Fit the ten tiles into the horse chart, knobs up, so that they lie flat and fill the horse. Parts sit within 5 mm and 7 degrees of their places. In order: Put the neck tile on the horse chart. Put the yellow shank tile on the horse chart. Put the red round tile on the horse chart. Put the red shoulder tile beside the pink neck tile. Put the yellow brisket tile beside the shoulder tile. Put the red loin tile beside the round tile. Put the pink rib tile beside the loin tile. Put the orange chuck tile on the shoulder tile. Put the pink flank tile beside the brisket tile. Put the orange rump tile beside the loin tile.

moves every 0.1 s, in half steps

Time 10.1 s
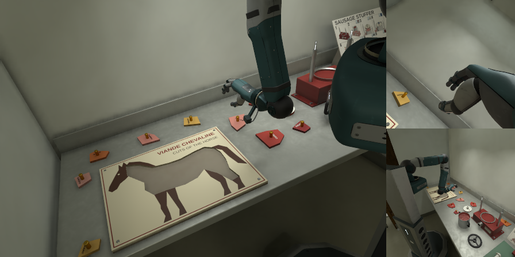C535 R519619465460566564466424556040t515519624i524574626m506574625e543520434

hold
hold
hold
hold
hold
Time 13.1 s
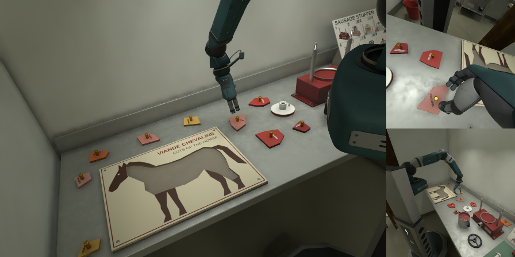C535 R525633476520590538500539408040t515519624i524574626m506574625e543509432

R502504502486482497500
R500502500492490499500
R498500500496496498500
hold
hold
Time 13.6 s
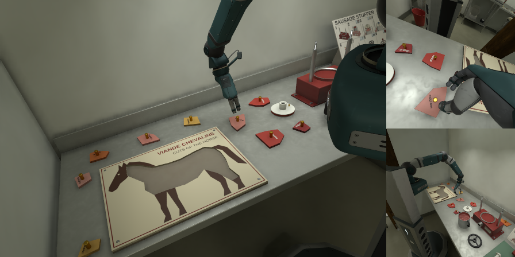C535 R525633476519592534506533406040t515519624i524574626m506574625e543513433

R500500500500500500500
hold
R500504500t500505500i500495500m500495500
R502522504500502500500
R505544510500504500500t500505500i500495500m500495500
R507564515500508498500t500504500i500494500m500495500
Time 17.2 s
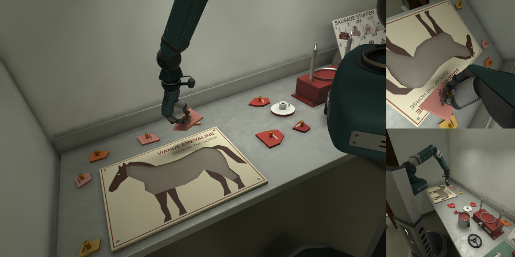C535 R473624444543584533420553471005t516535624i523554625m506556625e522498407

R408510438503556532500
R408514438499554534500
R410518438495554535500
R412520440491554537500
R414524440487552537500
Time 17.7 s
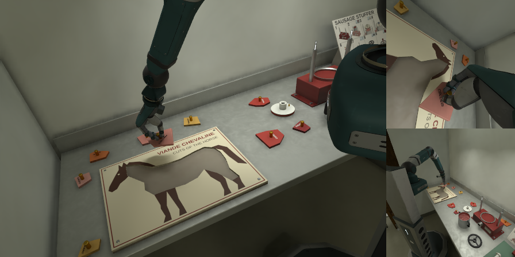C535 R450628428527596511404526514005t516535624i523554625m506556625e515502398

R416532442483550536500
R423542447483544534500t499505499i500498500m500496498
R436552456483538530500
R455558470488526521500
R472558481491516515500
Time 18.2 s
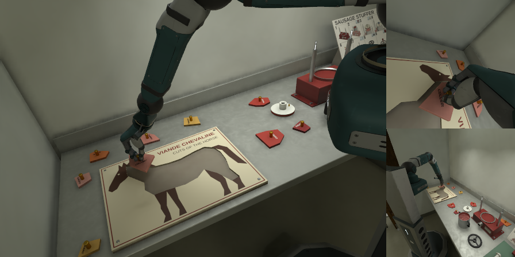C535 R433640416505600492410508543005t516535624i524553625m506556625e509515392

R487546491497508508500
R496532496498504504500
R498518500
hold
hold
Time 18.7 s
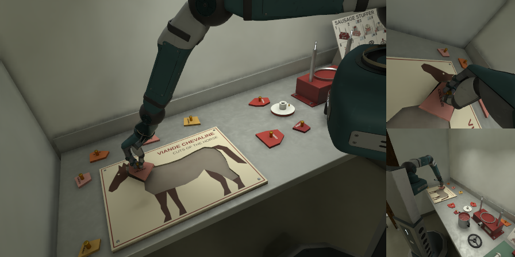C535 R431646415502600491411506545004t516535624i524553625m506556625e508522391

hold
R500506498508488501500
R499512494514480503500t499503499i500499499m500497498
R501516494512484501500t499502499m500498498
R500516498m500498499
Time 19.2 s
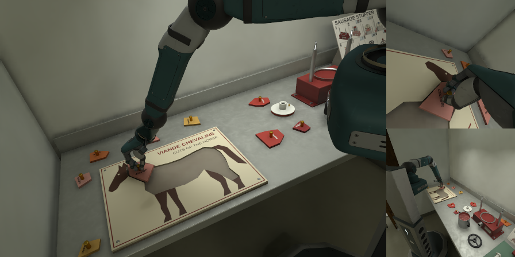C535 R431649414501600498407502537005t515535624i524553625m506557624e507524391

R498512500
R498508500i500500501
R498506500500500500500t500502500
R498504500
R498502500t500501500i499499499m500498499
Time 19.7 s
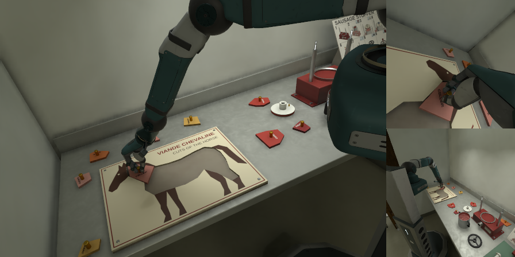C535 R431651414501600498407502536006t515534624i524554626m506557625e507527391

R500504500t500503499i499498499m500497499
R500504502
hold
R500502502i500499500
R502502502
R502502502
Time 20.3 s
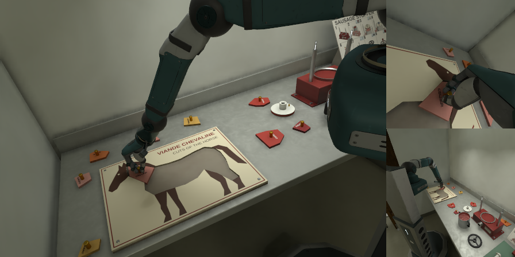C535 R431652415501600498407502536005t515534624i524553625m506556625e507528391

R500502502
R494502505
R489502507
R487502507
R486502505
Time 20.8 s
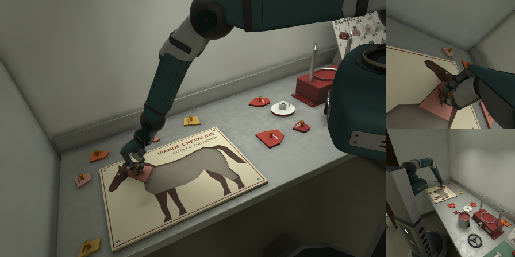C535 R429652416501600498407502537005t515534624i524553625m506556624e507529391

R490502505
R492502503
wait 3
Rt500502500m500499500
Rt500501500m500500501
Rt500498500i500502500m500502500
Rt500496500i500505500m500505500
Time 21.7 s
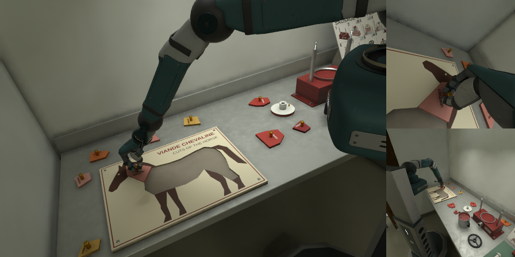C535 R427652417501600498407502537007t515532625i524553625m506555625e507531391

Rt500490500i500513501m500512500
Rt500485499i500517500m500517500
Rt500491500i500515500m500513501
Ri500510500
hold
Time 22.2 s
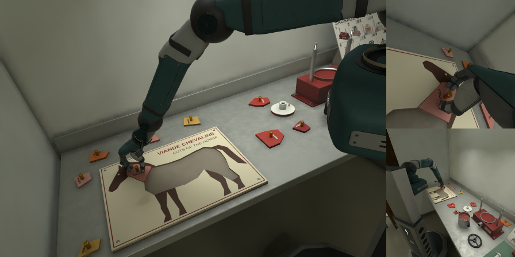C535 R427652416501600498407502537039t515519624i524572626m506573625e507531391

Rt500501500m500501500
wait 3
R500496502
R500486500
R500472500
R499454490503498506500
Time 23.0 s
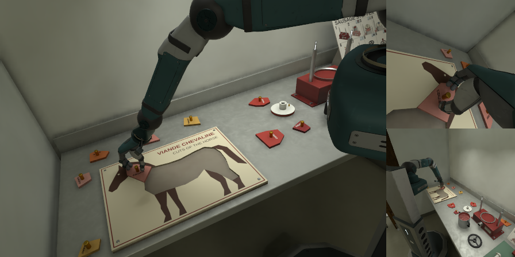C535 R427649416501600498407502537040t515520624i524574626m506574625e507528391

R496440474510492517500
R491442447517484531500
R486460417526474542500
R482478393528468546500
R476488380528466540500
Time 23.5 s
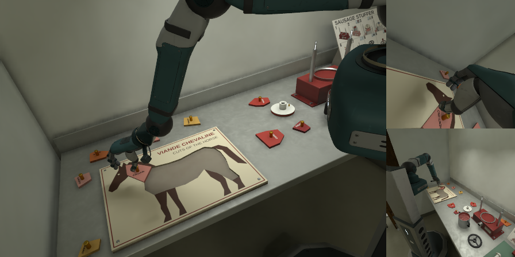C535 R423637401473595512406471518040t515520624i524574626m506574625e505517383

R472494372524466524500
R467496369521464508500
R463496367519464492500
R461496369518464476500
R460494373517466464500
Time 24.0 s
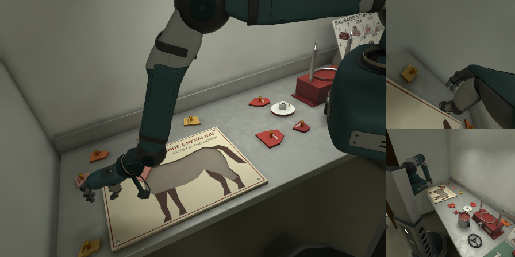C535 R415636369465592519407468482040t515520624i524574626m506574625e503519366

R461492383514468458500
R466494397512472459500
R474494414511476463500
R482496435507482471500
R488498455506488479500
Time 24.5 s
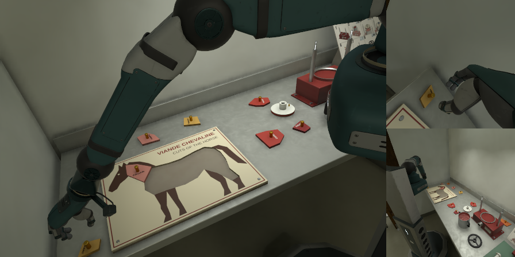C535 R407635346491596525409502458040t515520624i524574626m506574625e502523354

R493500473503492488500
R497498486501496494500
R499500494
hold
hold
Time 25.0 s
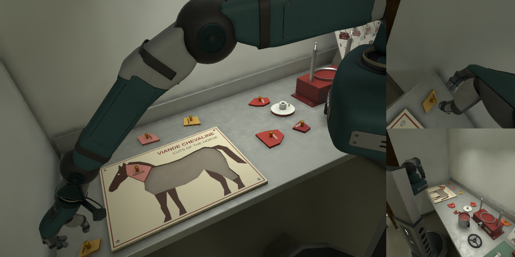C535 R407635342496596526411509455040t515520624i524574626m506574625e502527352

hold
R501520506500502500500t500505500i500494500m500495500
R499542510
R497562514500502500500t500505500i500494500m500495500
R496566516500502500500t500504500i500494500m500495500
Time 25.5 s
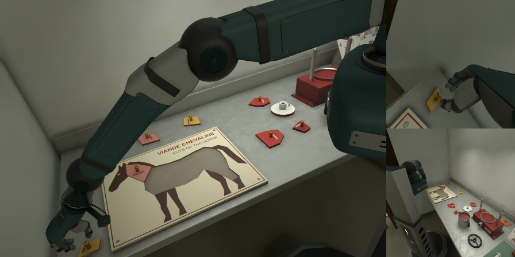C535 R406644344497596526411509456028t515525624i524568626m506569625e503535353

R498562516500502500500t500504500i500494500m500495500
R497550514t500504500i500493500m500495500
R499534510500502502500t500504500i500493500m500495500
R501522506t500505500i500493500m500495500
Rt500505500i500493500m500495500
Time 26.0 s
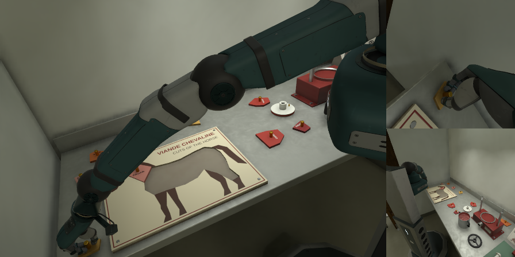C535 R406654347497596526410509457013t515531624i524557626m506561626e505550355

R500502500500500500500t500505500i500493500m500494500
Rt500505500i500494499m500494500
Rt500501500i500498499m500494500
Rt500503499i499496499m500499499
Rt501508498i499495499m500498498
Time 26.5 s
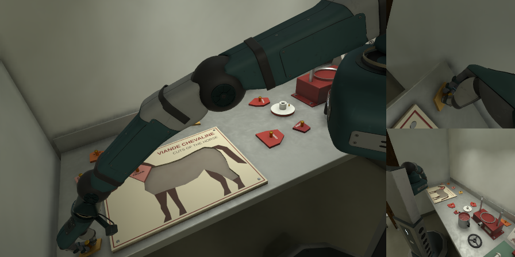C535 R406654347497596526410509457005t515533625i524552626m507556626e505551355

hold
Rt500507498i499497499
hold
hold
R500496500t501506498
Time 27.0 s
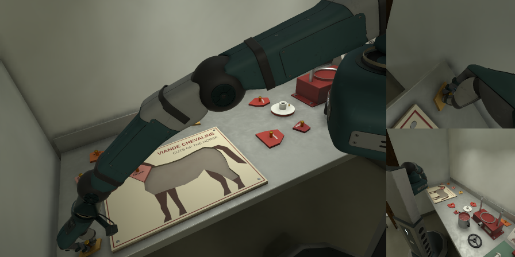C535 R406654347497596526410509457004t515534624i524550626m507556625e505551355

R500488502
R500472502
R504454504500502500500
R513432509498504500500
R528420517496508500500
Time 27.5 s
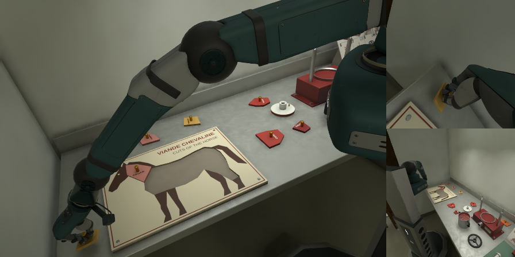C535 R408643348497597525409508459004t515535624i524550626m507556625e503537355

R555420533494514499500t501507498m499496498
R581430549492520497500t501508498i500498499
R596446561490526497500
R603462567488530499500m500496498
R607478568488530499500t502508498m500495498
